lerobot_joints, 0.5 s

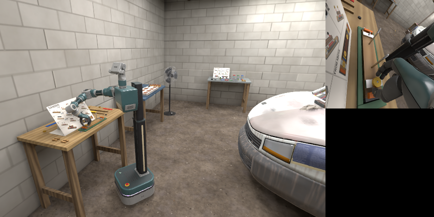R joints 81 45 -95 100 111 -105 -129, 402 -169 47, -1 1 -100, -99 -12 1, 30, tips 15 24 125, 24 70 125, 6 69 125, -10 41 64, -21 39 58. Torso joints 695. Base. Camera 596 1578 768, -50 -80 -33, -85 53 0
{"j1.pos": 81.4, "j2.pos": 45.0, "j3.pos": -94.5, "j4.pos": 100.3, "j5.pos": 110.9, "j6.pos": -105.1, "j7.pos": -129.2, "grip.pos": 32, "thumb_x.pos": 14.6, "thumb_y.pos": 24.0, "thumb_z.pos": 124.6, "index_x.pos": 23.6, "index_y.pos": 69.8, "index_z.pos": 124.9, "middle_x.pos": 5.9, "middle_y.pos": 68.8, "middle_z.pos": 125.3, "ring_x.pos": -9.9, "ring_y.pos": 41.2, "ring_z.pos": 64.0, "little_x.pos": -21.2, "little_y.pos": 39.1, "little_z.pos": 58.4, "t1.pos": 695.5, "forward.pos": 0.0, "left.pos": 0.0, "turn_left.pos": 0.0}

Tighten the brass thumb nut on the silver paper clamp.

{"j1.pos": 81.5, "j2.pos": 44.9, "j3.pos": -94.5, "j4.pos": 100.4, "j5.pos": 110.6, "j6.pos": -105.1, "j7.pos": -129.0, "grip.pos": 23, "thumb_x.pos": 14.7, "thumb_y.pos": 30.3, "thumb_z.pos": 124.6, "index_x.pos": 23.6, "index_y.pos": 66.8, "index_z.pos": 125.9, "middle_x.pos": 5.9, "middle_y.pos": 63.8, "middle_z.pos": 125.3, "ring_x.pos": -10.0, "ring_y.pos": 40.4, "ring_z.pos": 64.8, "little_x.pos": -21.3, "little_y.pos": 39.4, "little_z.pos": 59.9, "t1.pos": 695.5, "forward.pos": 0.0, "left.pos": 0.0, "turn_left.pos": 0.0}
